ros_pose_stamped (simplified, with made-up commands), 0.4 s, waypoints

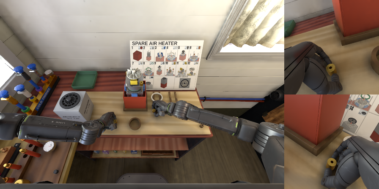R 476 -65 812, -7 45 -89, 98 21 3, 12, tips 14 22 91, 14 57 92, 5 36 58, -8 34 51, -19 33 47. L 410 140 812, 9 -42 -90, -98 -20 -1, 13, tips 15 -21 91, 14 -57 92, 6 -38 58, -8 -34 51, -18 -33 46. Base. Head 0 53. Camera 128 0 1431, 61 0 -80, 0 -100 0
right_pose: {position: {x: 0.4761, y: -0.0648, z: 0.8121}, orientation: {x: -0.608, y: -0.758, z: -0.159, w: 0.171}}
right_gripper: {position: 0.0123}
right_thumb: {thumb_x: 0.0145, thumb_y: 0.0217, thumb_z: 0.0908}
right_index: {index_x: 0.0142, index_y: 0.0572, index_z: 0.0918}
right_middle: {middle_x: 0.0052, middle_y: 0.0361, middle_z: 0.0585}
right_ring: {ring_x: -0.0084, ring_y: 0.0337, ring_z: 0.0511}
right_little: {little_x: -0.0185, little_y: 0.0333, little_z: 0.0465}
left_pose: {position: {x: 0.4105, y: 0.1405, z: 0.8121}, orientation: {x: 0.756, y: -0.617, z: 0.172, w: 0.135}}
left_gripper: {position: 0.0131}
left_thumb: {thumb_x: 0.0147, thumb_y: -0.0214, thumb_z: 0.0908}
left_index: {index_x: 0.0142, index_y: -0.0567, index_z: 0.0918}
left_middle: {middle_x: 0.0056, middle_y: -0.0376, middle_z: 0.0585}
left_ring: {ring_x: -0.0084, ring_y: -0.0341, ring_z: 0.0515}
left_little: {little_x: -0.0184, little_y: -0.0331, little_z: 0.0463}
base: {forward: 0.0000, left: 0.0000, turn_left: 0.000}
head: {pan: -0.001, tilt: 0.919}

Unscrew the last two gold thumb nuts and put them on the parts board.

right_pose: {position: {x: 0.4763, y: -0.0642, z: 0.8343}, orientation: {x: -0.612, y: -0.756, z: -0.161, w: 0.169}}
right_gripper: {position: 0.0126}
right_thumb: {thumb_x: 0.0143, thumb_y: 0.0219, thumb_z: 0.0908}
right_index: {index_x: 0.0144, index_y: 0.0569, index_z: 0.0917}
right_middle: {middle_x: 0.0052, middle_y: 0.0364, middle_z: 0.0624}
right_ring: {ring_x: -0.0083, ring_y: 0.0341, ring_z: 0.0550}
right_little: {little_x: -0.0175, little_y: 0.0323, little_z: 0.0485}
left_pose: {position: {x: 0.4165, y: 0.1401, z: 0.8412}, orientation: {x: 0.752, y: -0.622, z: 0.171, w: 0.137}}
left_gripper: {position: 0.0121}
left_thumb: {thumb_x: 0.0147, thumb_y: -0.0216, thumb_z: 0.0909}
left_index: {index_x: 0.0145, index_y: -0.0559, index_z: 0.0918}
left_middle: {middle_x: 0.0056, middle_y: -0.0372, middle_z: 0.0614}
left_ring: {ring_x: -0.0084, ring_y: -0.0343, ring_z: 0.0539}
left_little: {little_x: -0.0174, little_y: -0.0323, little_z: 0.0492}
base: {forward: 0.0000, left: 0.0001, turn_left: 0.000}
